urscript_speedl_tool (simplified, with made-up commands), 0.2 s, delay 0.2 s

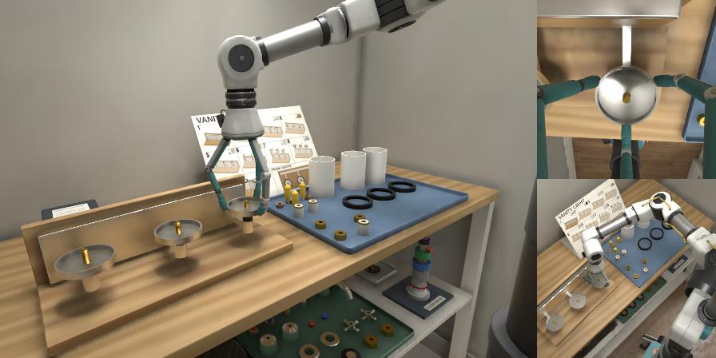R -55 257 649, 0 100 0, 99 0 14, 81, tips 0 -46 199, 40 24 199, -41 23 199. Base. Camera 369, -1 30 95, 100 3 0

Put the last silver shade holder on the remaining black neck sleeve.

speedl(in_tool([0.000, 0.000, 0.000, 0.00, 0.00, 0.00]), a=5)
rq_move(159)
set_thumb([0.000, 0.000, 0.000])
set_index([0.000, 0.000, 0.000])
set_middle([0.000, 0.000, 0.000])
set_base([0.000, 0.000, 0.00])
